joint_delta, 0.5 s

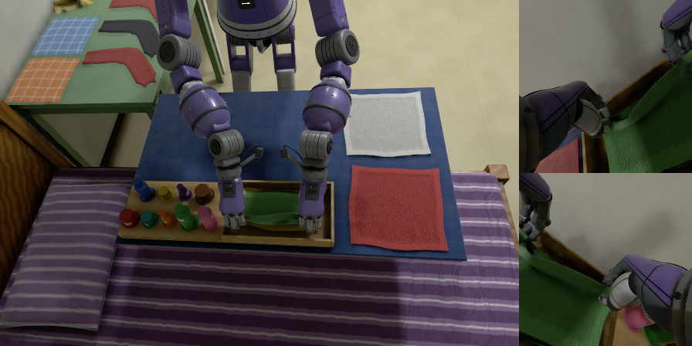R joints 74 -3 -68 36 20 -44 51, 657 19 56, 9 0 -100, 99 6 9, 7, tips 16 39 123, 21 61 125, 4 61 125, -13 61 122. L joints 58 18 -32 55 24 -47 15, 656 202 56, 8 -1 -100, -100 5 -8, 7, tips 16 -39 123, 21 -60 125, 4 -61 125, -13 -60 122. Torso joints 497. Base. Camera 1056 237 992, -50 -17 -85, -10 99 -13

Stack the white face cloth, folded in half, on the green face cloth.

R510507415494441563627517t499488502i500505500m500505500r500506500 L484496509496460588518517t499511501i500494501m500494501r500494500 B500500500
